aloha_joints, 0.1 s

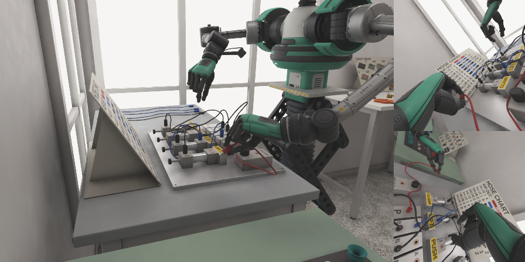R joints 87 25 -93 105 53 -57 40, 463 83 185, 14 -4 -99, 66 75 6, 15, tips 15 26 124, 15 68 125, 6 44 74, -10 40 66, -21 39 59. L joints 85 85 -120 88 28 41 48, 479 382 118, 48 -42 -77, -61 48 -64, 0, tips 14 -36 124, 19 -59 127, 7 -45 63, -10 -42 56, -22 -42 51. Torso joints 351. Base. Camera 743 958 365, -27 -91 -31, -96 29 0
[1.477, 1.477, -2.101, 1.532, 0.482, 0.707, 0.839, 0.00, 0.014, -0.036, 0.124, 0.019, -0.059, 0.127, 0.007, -0.045, 0.063, -0.010, -0.042, 0.056, -0.022, -0.042, 0.051, 1.513, 0.428, -1.621, 1.836, 0.916, -1.003, 0.704, 0.15, 0.015, 0.026, 0.124, 0.015, 0.068, 0.125, 0.006, 0.044, 0.074, -0.010, 0.040, 0.066, -0.021, 0.039, 0.059, 0.351, 0.000, 0.000, 0.000]

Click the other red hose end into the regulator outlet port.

[1.493, 1.610, -2.089, 1.702, 0.451, 0.595, 1.076, 0.00, 0.019, -0.054, 0.117, 0.019, -0.039, 0.119, 0.007, -0.045, 0.063, -0.010, -0.043, 0.055, -0.021, -0.041, 0.051, 1.513, 0.429, -1.621, 1.837, 0.916, -1.004, 0.705, 0.15, 0.015, 0.026, 0.124, 0.015, 0.067, 0.125, 0.006, 0.044, 0.075, -0.010, 0.040, 0.066, -0.021, 0.039, 0.059, 0.351, 0.000, 0.000, 0.000]
